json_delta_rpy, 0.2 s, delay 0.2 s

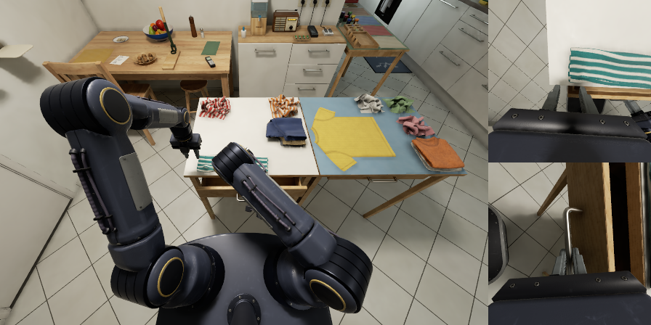R 377 -50 738, 54 34 -77, 82 1 58, 12. L 509 230 932, 0 0 -100, -3 -100 0, 37. Base. Head 0 56. Camera 45 1 1570, 56 0 -83, 0 -100 0

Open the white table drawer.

{"right": {"position": {"x": -13.8, "y": 0.0, "z": 0.1}, "rotation": {"roll": 0.0, "pitch": 4.1, "yaw": -0.4}, "grip": 0.08}}
